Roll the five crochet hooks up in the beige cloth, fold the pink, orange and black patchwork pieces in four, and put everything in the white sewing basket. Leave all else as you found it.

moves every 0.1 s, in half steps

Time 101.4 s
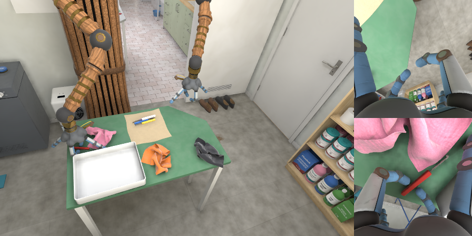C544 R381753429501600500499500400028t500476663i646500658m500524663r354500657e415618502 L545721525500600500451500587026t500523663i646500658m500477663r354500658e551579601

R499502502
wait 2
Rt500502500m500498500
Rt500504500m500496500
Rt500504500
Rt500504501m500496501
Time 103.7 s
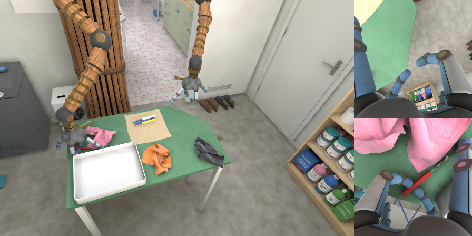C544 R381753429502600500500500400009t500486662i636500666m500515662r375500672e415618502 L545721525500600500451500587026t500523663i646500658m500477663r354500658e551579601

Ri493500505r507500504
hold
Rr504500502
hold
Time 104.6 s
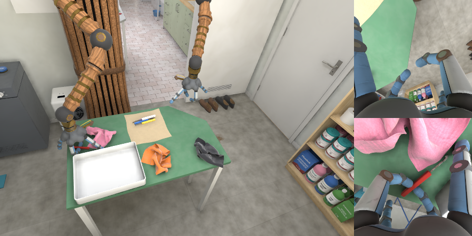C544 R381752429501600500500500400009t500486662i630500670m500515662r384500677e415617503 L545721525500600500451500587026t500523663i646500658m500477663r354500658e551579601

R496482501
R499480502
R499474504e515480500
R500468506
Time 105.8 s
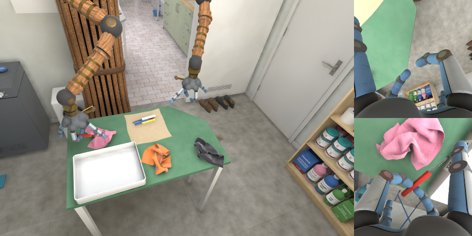C544 R386731436501600500502500400009t500486662i629500671m500515662r384500677e428603512 L545721525500600500451500587026t500523663i646500658m500477663r354500658e551579601

R556496545501490502500
R562500547501490502500
R566500546502488499500
R564502547502488499500
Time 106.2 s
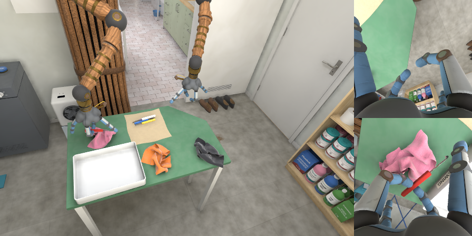C544 R402730447500600500511500401009t500486662i629500671m500515662r384500677e431600524 L545721525500600500451500587026t500523663i646500658m500477663r354500658e551579601

R564502547500488500500e514480546
R564500547499488498500
R564500547499490498500
R564500547500490500500
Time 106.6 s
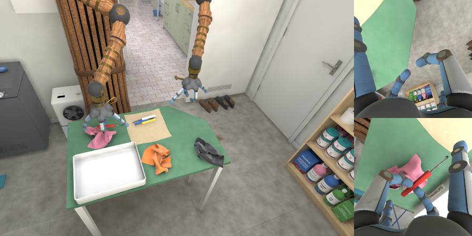C544 R417731457500600500519500402009t500486662i629500671m500515662r384500677e434596535 L545721525500600500451500587026t500523663i646500658m500477663r354500658e551579601

R564500547502488499500
R564500547502488499500e491512560
R564502547500488500500
R564502547499488498500
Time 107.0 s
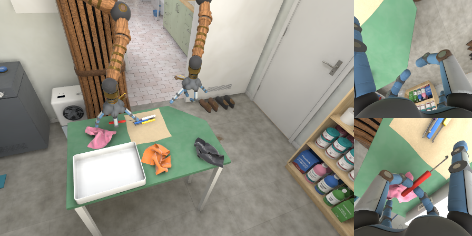C544 R431731467500600500528500404009t500486662i629500671m500515662r384500677e433597548 L545721525500600500451500587026t500523663i646500658m500477663r354500658e551579601

R564500547499488498500
R564500547499488498500
R564500547499488498500e501488527
R564500547500490500500
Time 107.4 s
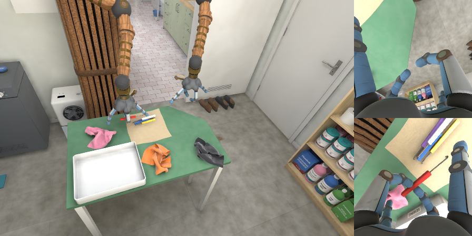C544 R446732477501600500536500407009t500486662i629500671m500515662r384500677e433595556 L545721525500600500451500587026t500523663i646500658m500477663r354500658e551579601

R564500547500490500500
R562500545500488500500
R557504543499490498500t500504497m500495497
R552510538499492498500e497504505
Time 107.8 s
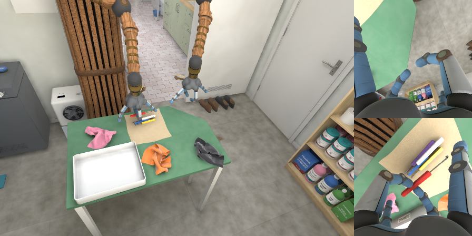C544 R460733487500600500543500410009t500486662i629500671m500515662r384500677e432594561 L545721525500600500451500587026t500523663i646500658m500477663r354500658e551579601

R539518529
R531522523
R523524517
R518522514
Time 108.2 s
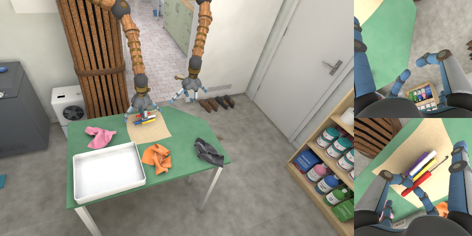C544 R467738491500600500544500410009t500486662i629500671m500515662r384500677e431597560 L545721525500600500451500587026t500523663i646500658m500477663r354500658e551579601

R508522508
R501522504
R499520502
R499518502
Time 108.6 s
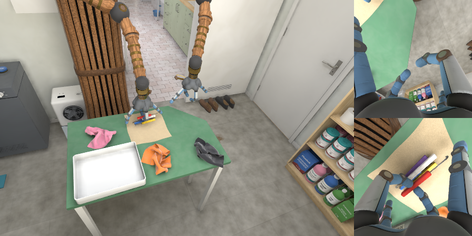C544 R468743492500600500544500410009t500486662i629500671m500515662r384500677e429601559 L545721525500600500451500587026t500523663i646500658m500477663r354500658e551579601

R496512501
R498506501
hold
hold
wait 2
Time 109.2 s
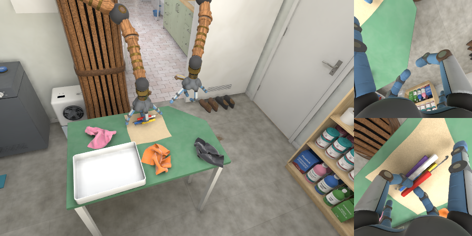C544 R468745492501600500544499410009t500486662i629500671m500515662r384500677e428603558 L545721525500600500451500587026t500523663i646500658m500477663r354500658e551579601

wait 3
R496498501
R494500500
R492502500
R489506499
R489506497
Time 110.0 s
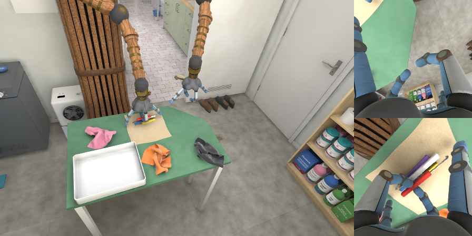C544 R467745492501600500544499410009t500486662i629500671m500515662r384500677e428603557 L545721525500600500451500587026t500523663i646500658m500477663r354500658e551579601

R489506497
R491504498
R493502498
R496500499e503498489
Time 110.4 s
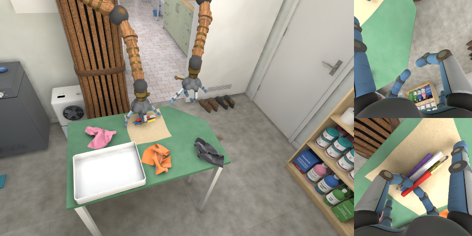C544 R466747491501600500544500410009t500486662i629500671m500515662r384500677e428604557 L545721525500600500451500587026t500523663i646500658m500477663r354500658e551579601

hold
hold
hold
Rt500502499m500497499
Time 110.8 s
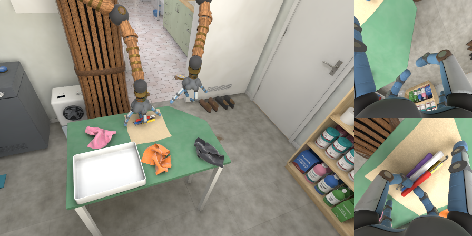C544 R466747491501600500544500410009t500486662i629500671m500515662r384500677e428603556 L545721525500600500451500587026t500523663i646500658m500477663r354500658e551579601

Rt500501500m500499500
Rt500499500m500501500
Rt500498499m500502499
Rt500497499m500502499
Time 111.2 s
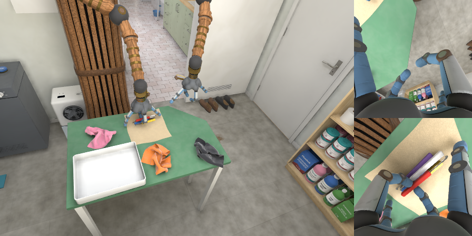C544 R466747491501600500544500410012t500484662i629500671m500517662r384500677e428603556 L545721525500600500451500587026t500523663i646500658m500477663r354500658e551579601

Rt500497499m500503499
Rt500493501i507500495m500506501r487500494
Rm500506501r483500491
Rt500495501i513500490r483500490
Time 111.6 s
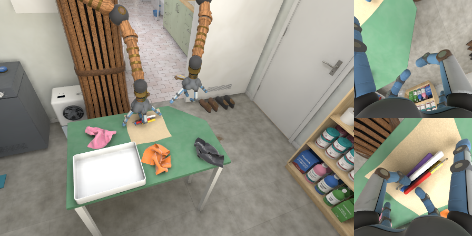C544 R466747491501600500544500410023t500478662i633500669m500521662r375500672e428603556 L545721525500600500451500587026t500523663i646500658m500477663r354500658e551579601

Rr484500489
Ri509500492r486500490
Rr489500492
Ri505500496r494500495
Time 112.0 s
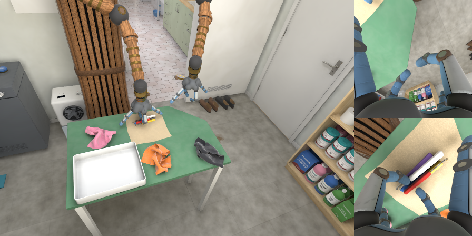C544 R466747491501600500544500410027t500476662i641500662m500523663r355500659e428603556 L545721525500600500451500587026t500523663i646500658m500477663r354500658e551579601

Ri503500497
Ri503500497
Ri505500496r498500498
Ri503500497
Ri503500497
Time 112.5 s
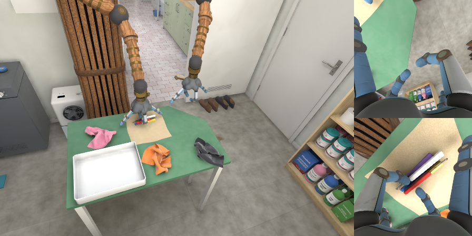C544 R466747491501600500544500410027t500476662i640500662m500523663r356500660e428603556 L545721525500600500451500587026t500523663i646500658m500477663r354500658e551579601

Ri505500496r497500497
R496496501i505500496
R496492501i505500496
R496486501i505500496
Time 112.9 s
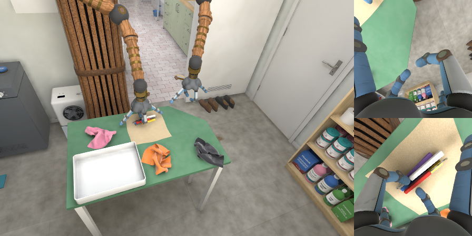C544 R465746490501600500544500410027t500476662i643500660m500523663r356500660e428603556 L545721525500600500451500587026t500523663i646500658m500477663r354500658e551579601

R496478501
R499472502
R497468503
R488470501
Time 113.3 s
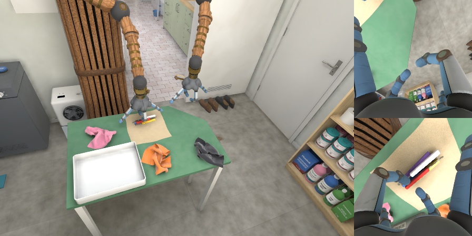C544 R465740491501600500544499410027t500476662i644500659m500523663r357500660e430599559 L545721525500600500451500587026t500523663i646500658m500477663r354500658e551579601

R475470500501498502500
R465470501
R453472502500496500500e505478519
R447472502
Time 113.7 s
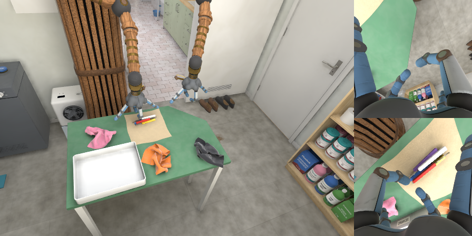C544 R459735491501600500546500411027t500476662i644500659m500523663r357500660e431595564 L545721525500600500451500587026t500523663i646500658m500477663r354500658e551579601

R444472501500496500500
R445474502
R449474501501496502500
R457478501
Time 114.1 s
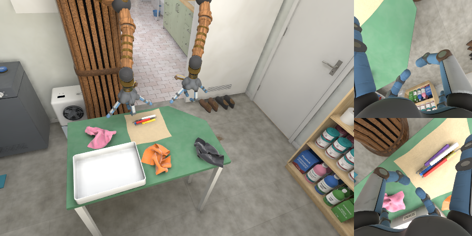C544 R446728490501600500549500413027t500476662i644500659m500523663r357500660e430592569 L545721525500600500451500587026t500523663i646500658m500477663r354500658e551579601

R469486502
R482492501
R492496500500500500500
hold
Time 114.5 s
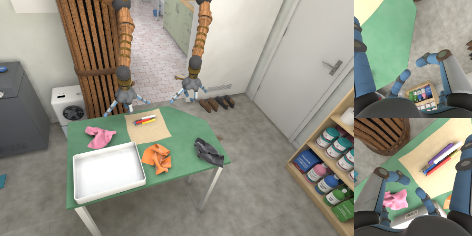C544 R443727491501600500549500413027t500476662i644500659m500523663r357500660e430591571 L545721525500600500451500587026t500523663i646500658m500477663r354500658e551579601

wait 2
Lt500510508m500490508
Lt500533517m500465518
Lt500562518m500439518
Lt500567509m500426508
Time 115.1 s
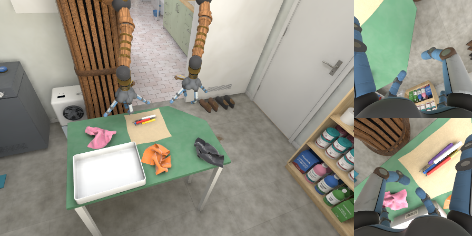C544 R443727491500600500549500413027t500476662i644500659m500523663r357500660e430591571 L545721525500600500451500587088t500555680i646500658m500447680r354500658e551579601

Lt500553499m500444499
Lt500530496m500468495
hold
hold
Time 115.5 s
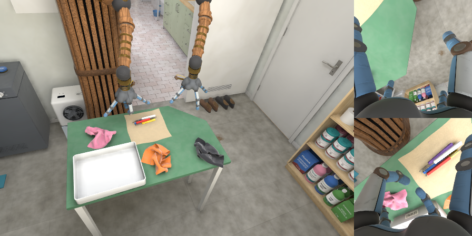C544 R443727491500600500549500413027t500476662i644500659m500523663r357500660e430591571 L545721525500600500451500587195t500609679i646500658m500392679r354500658e551579601

Lt500502500
Lt500500499
Rt500499501m500501501 Lt500499500
Rt500489508m500511508 Lt500499500
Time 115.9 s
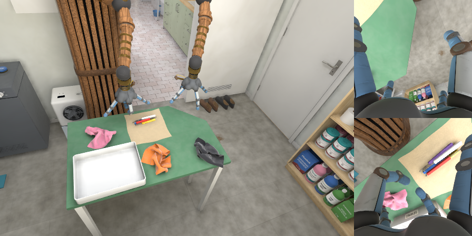C544 R443727491500600500549500413027t500476663i644500659m500523663r357500660e430591571 L545721525500600500451500587195t500610679i646500658m500391679r354500658e551579601

Rt500467517m500535517
Rt500439518m500567518
Rt500429509m500571509
Rt500448500
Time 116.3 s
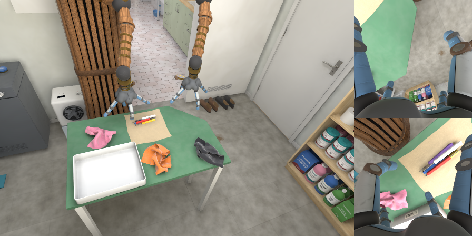C544 R443727491500600500549500413144t500418683i644500659m500582684r357500660e430591571 L545721525500600500451500587195t500610679i646500658m500391679r354500658e551579601

Rt500472496m500528495
Rt500490497
hold
hold
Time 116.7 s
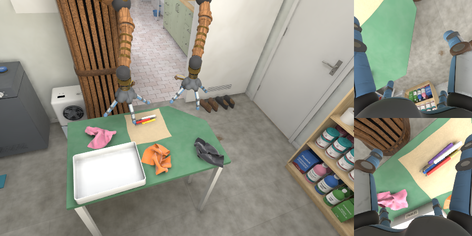C544 R443727491500600500549500413195t500391679i644500659m500609679r357500660e430591571 L545721525500600500451500587195t500610679i646500658m500391679r354500658e551579601

hold
R497500503500496500500t500507500m500498500r497500498 L494498502500504500500t500497500m500503500
R495500503500494500500t500514500m500492500 L490498501500508500500t500491500m500509500
R493500504500488500500m500488500e499502502 L482500501500514500500t500488500m500512500
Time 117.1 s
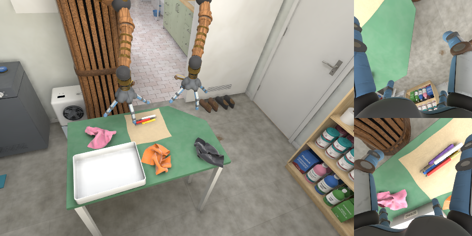C544 R443727491500600500551500414189t500397679i644500659m500606679r355500659e430592571 L544721525500600500453500589192t500606679i646500658m500394679r354500658e551579600

R493500506500484500500t500509500m500489500e497504505 L476502502500520500500t500490500m500512500
R494502508500482500500t500505500m500489500e494508508 L473502501500524500500t500493500m500512500
R494502508500480500500t500504500m500489500e492510510 L471500502500526500500t500495500m500512500e496510501
R494502510500480500500t500504500m500489500e490510511 L471502502500526500500t500495500m500512500e491522513
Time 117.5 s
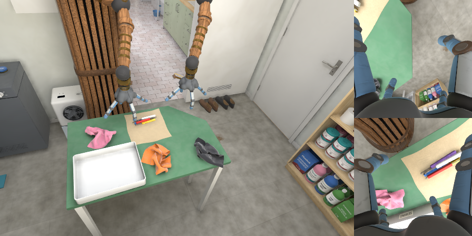C544 R442728492500600500561500421167t500407679i644500659m500594679r354500657e428593573 L540722525500600500467500594168t500595679i646500658m500408679r354500658e551579599

R494502510500480500500t500506500m500489500e490512511 L469502502500526500500t500494500m500512500e493516506
R492504508499480498500t500507500m500489500e490512511 L471502502499526498500t500492500m500512500e502502491
R492504508500480500500t500508500m500489500 L471502502499524498500t500492500m500512500
R494502508500480500500t500508500m500489500 L473502501500524500500t500492500m500512500
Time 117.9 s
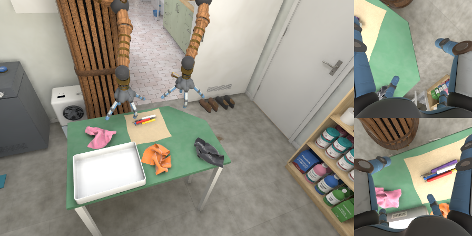C544 R441729494500600500572500431147t500414679i644500659m500580679r354500657e426596576 L534723525500600500487500599145t500587679i646500658m500422679r354500658e551581599

R494502508500480500500t500508500m500489500 L471502502500526500500t500492500m500512500e498508499
R492504508500480500500t500507500m500489500 L472502503500526500500t500492500m500512500e490522511
R492502510500480500500t500508500m500488500 L472502503500526500500t500491500m500512500e495516503
R492502508500480500500t500508500m500488500 L471502502500526500500t500491500m500512500
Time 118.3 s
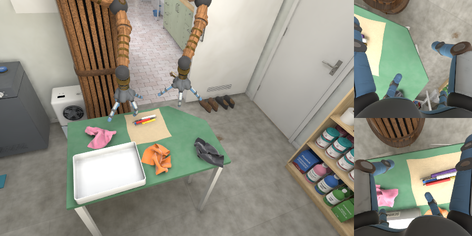C544 R440729495500600500583500445121t500424679i644500659m500566679r354500657e424598578 L528724525500600500509500600118t500576679i646500658m500438679r354500658e550583599

R493502506499480498500t500509500m500488500 L471502502500526500500t500491500m500512500
R493502506499482498500t500511500m500487500 L471502502500524500500t500489500m500512500e497510497
R494502508500482500500t500512500m500487500 L471502500500524500500t500488500m500512500e490522511
R492502508500480500500t500512500m500487500 L469502502500526500500t500488500m500512500e494516502
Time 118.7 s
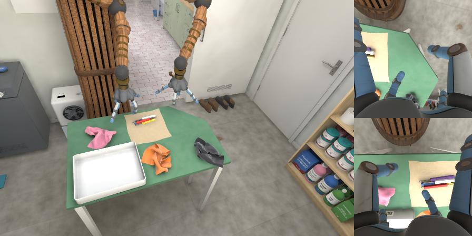C544 R439730497500600500591500458094t500437679i644500659m500551679r354500657e421601581 L522725525500600500528500596091t500563679i646500658m500452679r354500658e550585598

R492502510500480500500t500512500m500487500 L471502502500526500500t500487500m500512500
R494504508500480500500t500513500m500487500e502496499 L471502502500526500500t500487500m500513500
R494504508500480500500t500513500m500487500e514480492 L471502502500526500500t500487500m500513500e497510495
R494502508500480500500t500513500m500487500e508488498 L473504501500526500500t500487500m500508500e490522509
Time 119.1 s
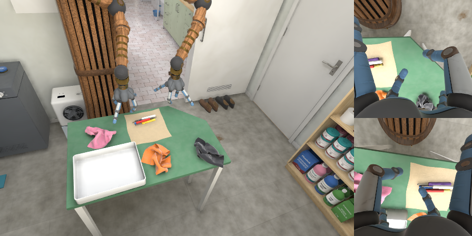C544 R438731498500600500596500472063t500453679i644500659m500536680r354500657e421601581 L516725525500600500547500588061t500547679i646500658m500466679r354500658e550586596

R494502508500480500500t500513499m500493499e496504507 L471504502500524500500t500487499m500506499e494516502
R492502508500480500500t500513500m500494499e492508508 L472502503499524498500t500487499m500504499
R492502508500480500500t500512500e501496502 L469500502499526498500t500496499
R492502508500480500500t500501499i501500499m500494498r501500501e511484495 L471502502500526500500t500498499i498500502m500507498r503500502e498508492
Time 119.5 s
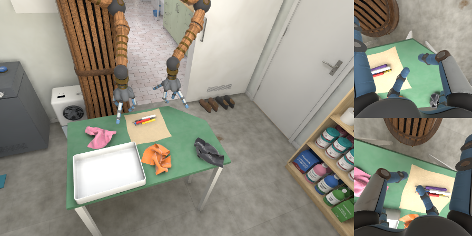C544 R437732500500600500599500488039t500469679i644500659m500527679r354500657e420601583 L511726525500600500563500577040t500532678i646500658m500473679r354500658e549588594

R494504508500480500500t500502500i502500498m500499500r499500500e506490498 L471504502500526500500t500499500i500500499m500501500r499500500e491520506
R496504507500482500500t500502500m500499500 L471504502500522500500t500497501e494518500
R498504509500484500500t500507498i501500499m500496498r503500503 L471504502500520500500t500497501e498510486
R498504507500488500500t500502500i503500497m500502501r501500501 L469508500500516500500t500496501i502500499
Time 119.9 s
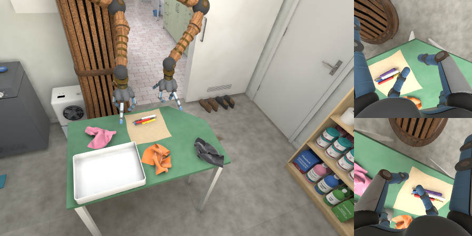C544 R437733501500600500600500502033t500472679i643500660m500525678r354500658e420601584 L505728525500600500576500565037t500530679i645500658m500474678r354500657e548592593

R500506506500492500500t500501501m500502501 L468512496500512500500t500498499i501500500m500503499r501500501
R502510506500492500500t500499501i504500496e501500498 L468516496500510500500t500495497i497500503m500507497r505500505
R502510508500492500500i504500496e509492494 L468516496500508500500t500498500i499500501m500499501r500500501
R502508508500494500500e510488491 L468514498500508500500r499500499
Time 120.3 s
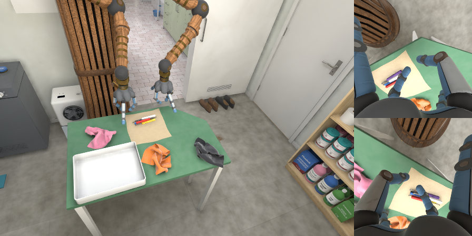C544 R438735503499600500600500508033t500473679i643500660m500526679r354500658e420601583 L498731524500600500581500558028t500526677i644500659m500478677r356500659e547596589

R502508508499494498500i503500497e510490491 L466514499500508500500e489524490
R502510508499494498500e505496495 L466516497500508500500e485530498
R502510508500494500500 L466516497500508500500m500499500r496500497e484534502
R502508508500494500500i503500497 L468514498500508500500e483532505
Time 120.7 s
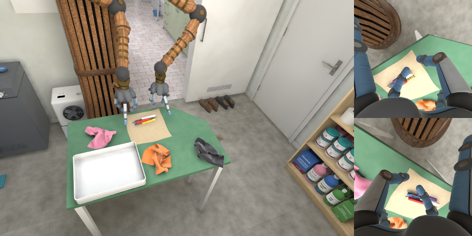C544 R439737504500600500599500513034t500473679i642500661m500526679r354500658e420601582 L492735523500600500585500553033t500526679i646500658m500474679r357500660e544602588

R502510508500494500500 L473514499499508498500r497500497e481532507
R502512506 L479516497r499500499e481528507
R501514504500498500500i503500497 L483518498500502500500e483526507
R499514502 L492518500500502500500e486520510
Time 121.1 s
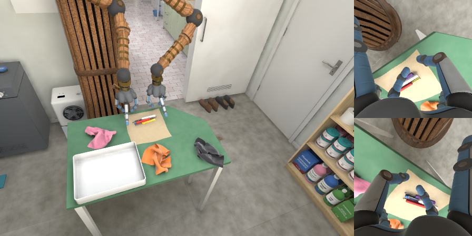C544 R439740505500600500599500516034t500473679i641500662m500526679r354500658e419602582 L487739523500600500587500550034t500526679i646500658m500473679r354500657e540609589

R499514502i503500497 L494518502e488518509
R498514501i503500497 L499518502e488516509
R498512501i503500497 L498516501e488516509
R498508501i503500497 L496510501e491512506
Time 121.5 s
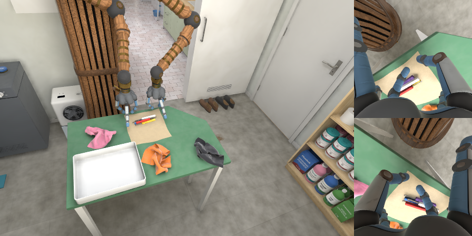C544 R440743505500600500599500516034t500473679i639500664m500526679r354500658e419604581 L487742523500600500587500549034t500526679i646500658m500473679r354500657e537613591

R498506501 L498506501e497506503
Ri505500496 L498502501
hold
hold
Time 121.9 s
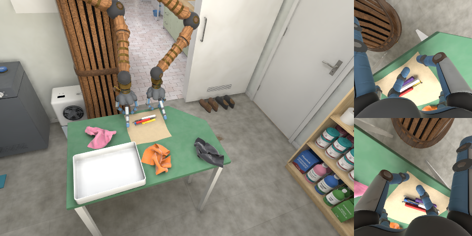C544 R440744505500600500599500516034t500473679i640500663m500526679r354500658e419605580 L487744523500600500587500549034t500526679i646500658m500473679r354500657e536614592

R497502503i505500496 L496502501
R499506502i505500496 L496506501
R499510502 L496510501e492508502
R501512502 L496514499e489512505
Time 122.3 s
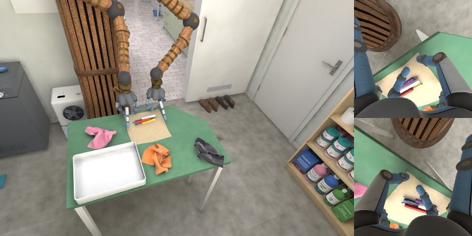C544 R440746505500600500599500516034t500473679i645500659m500526679r354500658e418606580 L487745523500600500587500549034t500526679i646500658m500473679r354500657e536615592

R501514502 L496514499e490512503
R498512501i502500498 L498512501e492510502
R496510501 L498510501e495508503
R498508501 L498508501e495506503
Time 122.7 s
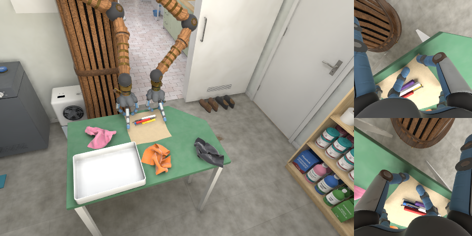C544 R440749505500600500599500516034t500473679i644500659m500526679r354500658e418608579 L487749523500600500587500549034t500526679i646500658m500473679r354500657e534617592

R498504501i503500497
L498504501t500501500
R496504501
Rm500502501
hold
Lt500502501
Rt500502501i502500498m500499501 Lt500499501m500501501
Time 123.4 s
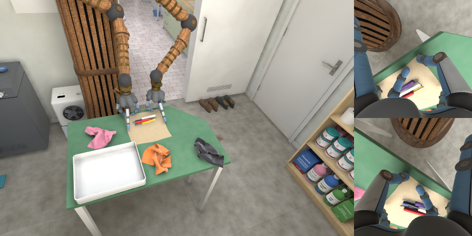C544 R440749505500600500599500516032t500473678i644500660m500525678r354500658e418608578 L486749522500600500587500549032t500526678i646500658m500474678r354500657e533618592

R498502501t500504501m500497501 Lt500496501m500504501
Rt500504500m500496500 L496504501
Rt500506500m500495500 Lt500495500m500505500
R496504501t500506500m500495500 L499504502t500495500m499500500
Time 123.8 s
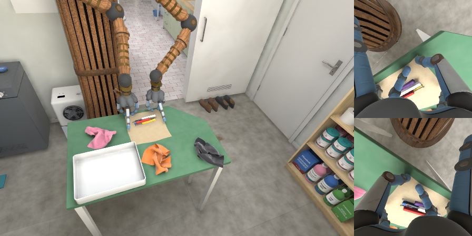C544 R441749505500600500599500516025t500478679i643500661m500523679r354500658e418608578 L486749522500600500587500549024t500521679i646500658m500477679r354500657e533618592

Rm500501500 Lt500495500m500499500
Rt500505500m500501500 Lt500495500
Rt500506500 Lt500496500
Lt500496500
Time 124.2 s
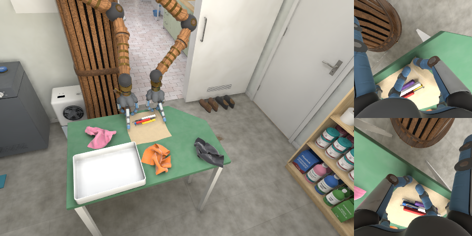C544 R441749505500600500599500516019t500485679i643500661m500523679r354500658e418608578 L486749522500600500587500549018t500514678i646500658m500477679r354500657e533618592

Rt500505500 Lt500496500
Rt500505500 Lt500496501
Rt500505500 Lt500496501
Rt500505500 Lt500496501
